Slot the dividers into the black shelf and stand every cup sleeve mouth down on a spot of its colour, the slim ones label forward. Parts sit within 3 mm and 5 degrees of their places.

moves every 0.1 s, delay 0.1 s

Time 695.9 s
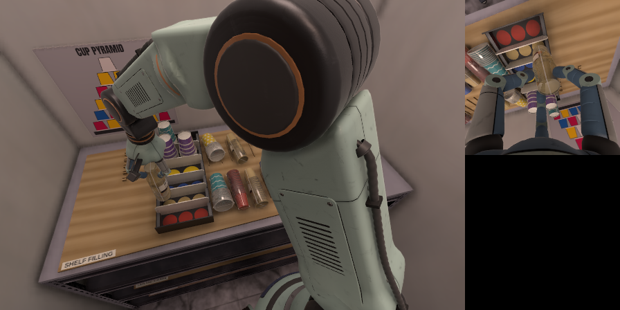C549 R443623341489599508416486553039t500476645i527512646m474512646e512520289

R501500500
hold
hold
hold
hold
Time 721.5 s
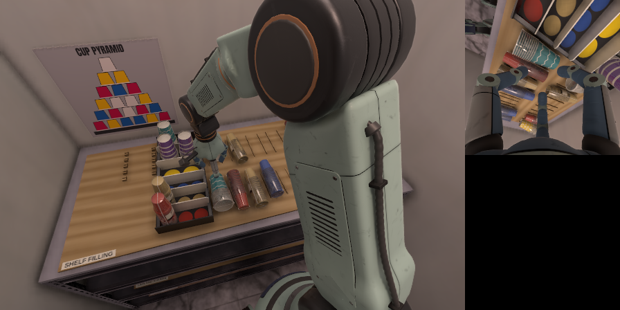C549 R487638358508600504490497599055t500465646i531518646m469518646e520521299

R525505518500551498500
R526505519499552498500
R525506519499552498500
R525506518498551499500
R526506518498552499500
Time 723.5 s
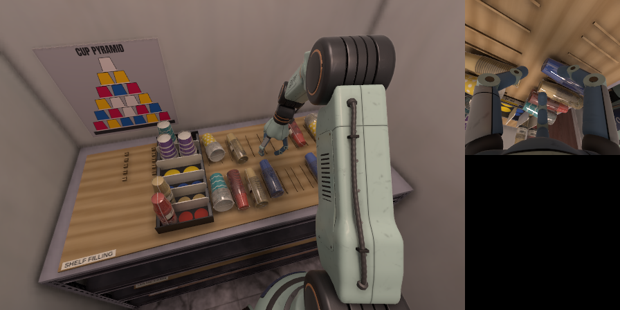C549 R536659394481598495523500403055t500465646i531518646m469518646e545542330

R500501499
hold
hold
R499505500t500499500i501500500
R498512500
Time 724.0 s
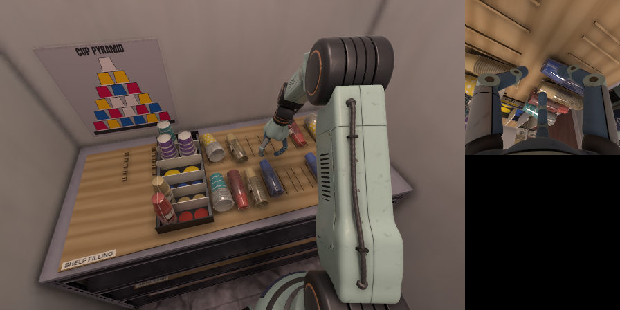C549 R536659394481598495523499403055t500465646i531518646m469518646e545542330

R497521500
R496527499
R495527499
R496521499
R498515499
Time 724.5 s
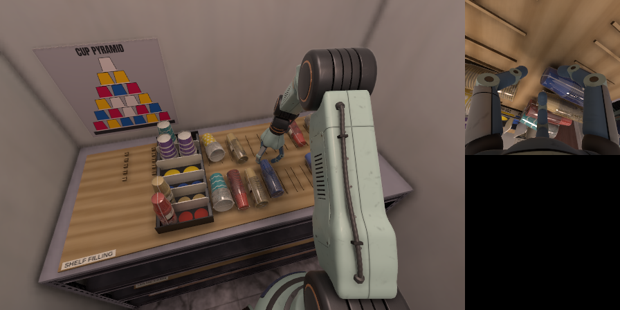C549 R534671394481598495523499403056t500464646i532518646m469518646e544548334

R499509500
R499505500
hold
hold
R501499500500501500500t500506500i495498500m504497500
R501500501t500504500i498499500m502499500
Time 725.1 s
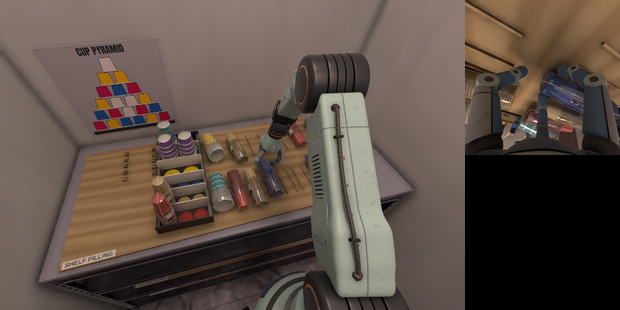C549 R534675393481598495523499403056t500464646i532518646m469518646e544551336

Rt500504499i495497499m505497499
Rt500504500i497498500m503498500
Rt500504500i497498500m503498500
Ri501501501m499501501
Rt500504500
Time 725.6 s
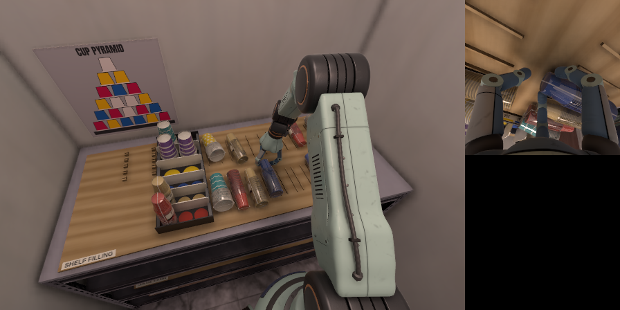C549 R534675394481598495523499403045t500472646i528515646m472515646e544551336

Rt500502500i496498499m504498499
R500501500t500503499i493496498m507496498
R500500500
R500496499500500501500t500503499i493497498m508497498
R500490498500498503500
R502481495499496506500
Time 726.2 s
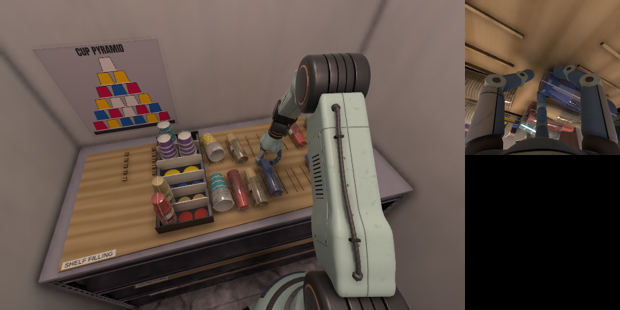C549 R534675394481598495522499403040t500476645i527513646m473513646e544551336

R503471490498492508500
R504463482495486508500
R504458474492480505500
R504460466490475498500
R504466459489472490500
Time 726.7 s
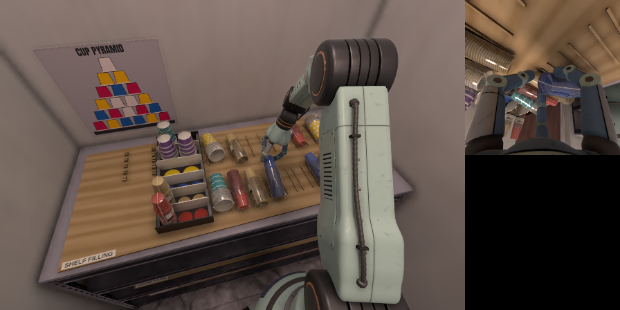C549 R535658385472594483543497410039t500477645i527513646m474513646e547542330

R504474453490473482500
R505481449492477476500
R507489449497483474500
R507493452501488474500
R506487464502494482500
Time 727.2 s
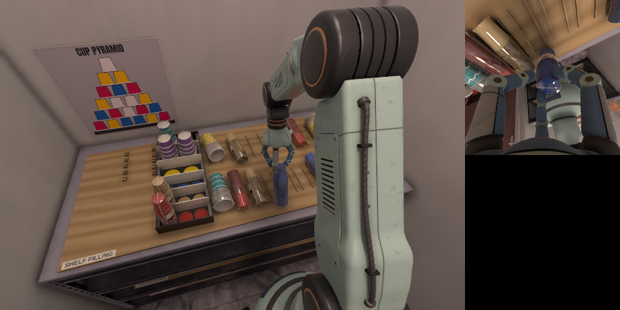C549 R540645359515593466570466437038t500477645i527513646m474513646e537529316

R505476477502498491500
R503463489501499496500
R501457496
R500465499
R500477500
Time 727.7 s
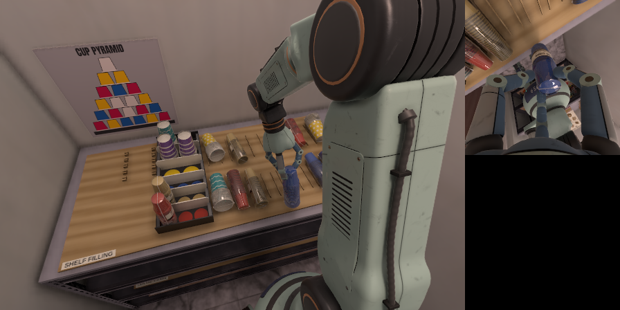C549 R542629348533590471567456440038t500477645i527513646m474513646e535519300

R500489501
hold
hold
hold
hold
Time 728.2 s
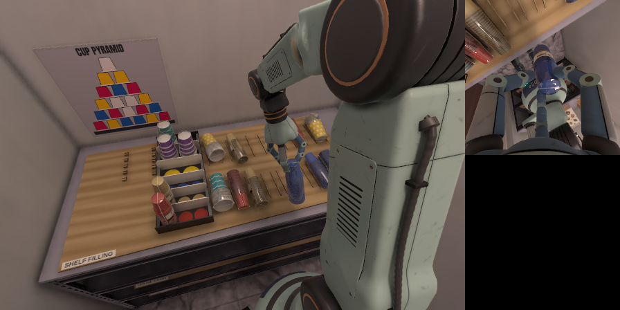C549 R542623348533589470567455440038t500477645i527513646m474513646e536517297

hold
hold
hold
hold
hold
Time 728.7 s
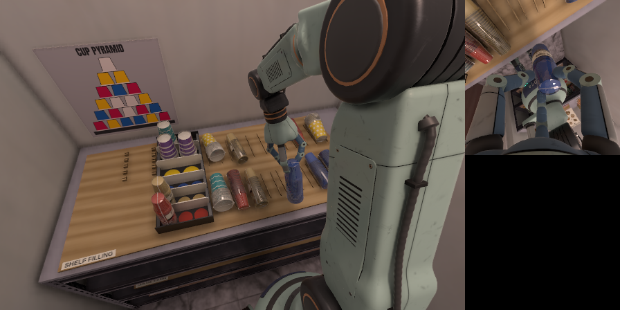C549 R542623348533589470567455440038t500477645i527513646m474513646e536517297

hold
hold
hold
hold
hold
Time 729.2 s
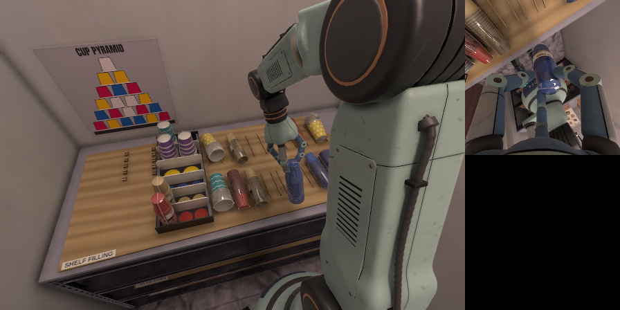C549 R542623348533589470567455440038t500477645i527513646m474513646e536517297

R493499501
R485499503500498500500
R472499502501491500500
R461498500501483501500
R454496492501470503500
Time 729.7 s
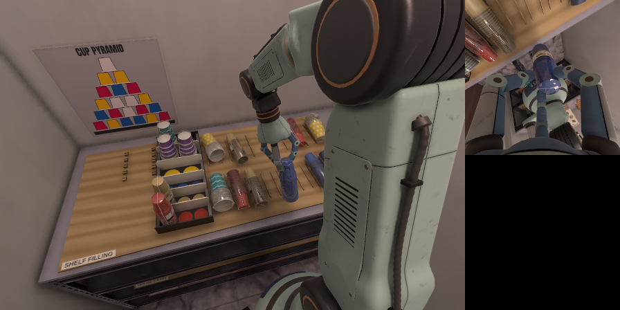C549 R533623349536590474572456447038t500477645i527513646m474513646e532517296

R453496485501458504500
R461495480501453504500
R470495479500451505500
R478496481499450505500
R484496485498449504500
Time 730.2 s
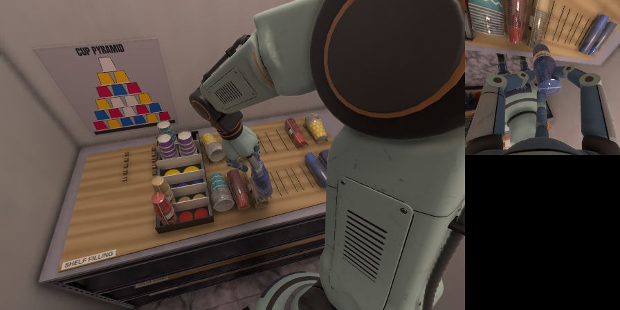C549 R512621341537593507591462518038t500477645i527513646m474513646e533511278

R488496490497450504500
R491496494496450504500
R493496499496450503500
R493497505496450502500
R492497510495450501500
